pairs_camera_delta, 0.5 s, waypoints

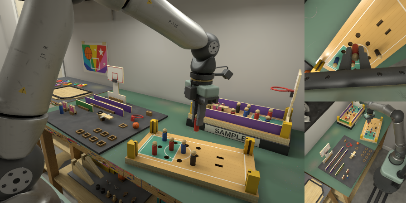R 144 59 591, -1 94 33, 37 31 -88, 15. Base. Camera 1221, 1 -94 -33

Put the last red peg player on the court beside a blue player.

position x=+11 y=+34 z=+6 rotation rx=+0.0 ry=+0.1 rz=-0.3 grip=-15
